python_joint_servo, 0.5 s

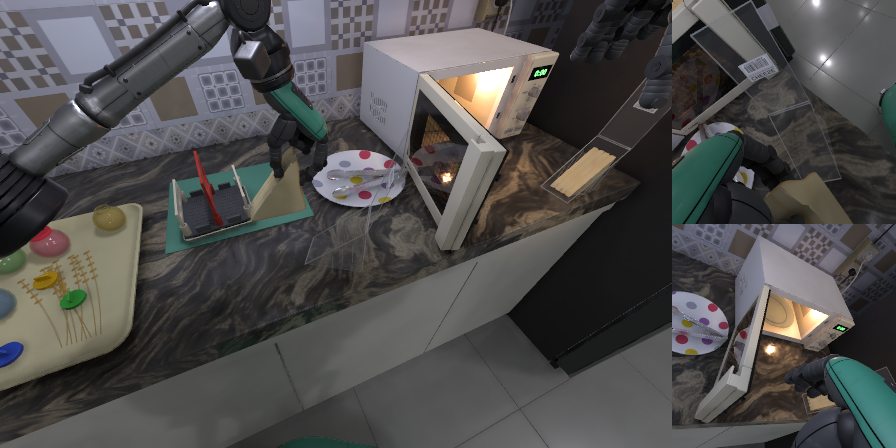R joints -2 132 36 116 113 -65 48, 428 -205 396, 0 1 -100, 100 0 0, 96, tips 15 -12 123, 21 106 124, 4 106 125, -13 107 122, -28 104 102. L joints 79 40 -58 96 86 -99 -18, 469 142 214, -13 34 -93, -30 88 36, 22, tips 15 -29 124, 23 -66 125, 7 -66 125, -10 -42 57, -22 -41 52. Torso joints 318. Base. Head 8 43. Camera 106 12 485, 69 11 -72, 15 -99 -1
right.servo_j([-0.032, 2.305, 0.627, 2.016, 1.971, -1.141, 0.836])
right.gripper.move(0.096)
right.move_thumb(0.015, -0.012, 0.123)
right.move_index(0.021, 0.106, 0.124)
right.move_middle(0.004, 0.106, 0.125)
right.move_ring(-0.013, 0.107, 0.122)
right.move_little(-0.028, 0.104, 0.102)
left.servo_j([1.377, 0.696, -1.005, 1.671, 1.510, -1.730, -0.322])
left.gripper.move(0.022)
left.move_thumb(0.015, -0.029, 0.124)
left.move_index(0.023, -0.066, 0.125)
left.move_middle(0.007, -0.066, 0.125)
left.move_ring(-0.010, -0.042, 0.057)
left.move_little(-0.022, -0.041, 0.052)
torso.move(0.318)
base.move(0.000, 0.000, 0.000)
head.move(0.148, 0.747)

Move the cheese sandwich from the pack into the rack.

left.servo_j([1.343, 0.908, -0.925, 1.856, 1.517, -1.741, 0.012])
left.gripper.move(0.007)
left.move_thumb(0.015, -0.035, 0.122)
left.move_index(0.023, -0.062, 0.124)
left.move_middle(0.006, -0.063, 0.124)
left.move_ring(-0.011, -0.042, 0.058)
left.move_little(-0.021, -0.041, 0.052)
